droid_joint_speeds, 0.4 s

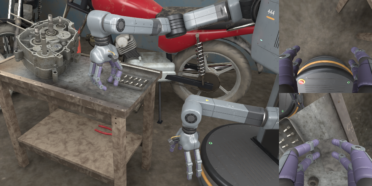R joints 63 31 -52 78 64 -107 16, 738 -232 700, -5 2 -100, 94 34 -4, 38, tips 22 -28 176, 22 28 176, -22 29 176, -22 -28 176. L joints -6 -6 -33 95 -8 -94 123, 452 5 375, 0 0 -100, 0 -100 0, 151, tips 22 88 176, 22 -88 176, -22 -88 176, -22 88 176. Torso joints 386. Camera 943 741 1248, -29 -80 -52, -94 33 2

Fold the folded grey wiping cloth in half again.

[0.03, -0.03, 0.02, -0.11, -0.06, 0.01, 0.62, 0.75, 0.000, 0.000, 0.000, 0.000, 0.000, 0.000, 0.000, 0.000, 0.000, 0.000, 0.000, 0.000, 0.00, 0.00, 0.00, 0.00, 0.00, 0.00, 0.00, 0.00, 0.000, 0.000, 0.000, 0.000, 0.000, 0.000, 0.000, 0.000, 0.000, 0.000, 0.000, 0.000, 0.000]
